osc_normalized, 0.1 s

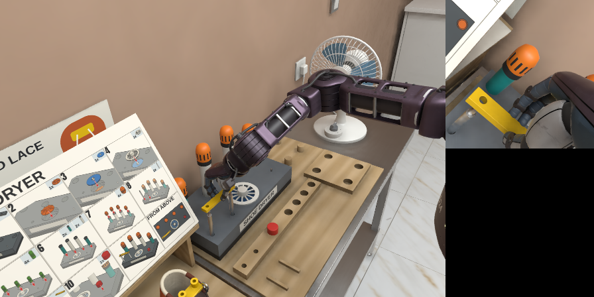R 585 -100 186, 1 0 -100, 94 -33 1, 13, tips 13 27 103, 20 53 105, 5 53 105, -8 35 47, -18 35 43. Base. Camera 322 514 794, 30 -77 -57, -95 -31 -8

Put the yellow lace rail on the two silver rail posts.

[0.000, 0.000, -0.016, -0.008, -0.005, 0.010, 0.99, 0.000, 0.000, 0.000, 0.000, 0.000, 0.000, 0.000, 0.000, 0.000, 0.000, 0.000, 0.000, 0.000, 0.000, 0.000, 0.000, 0.000, 0.000]
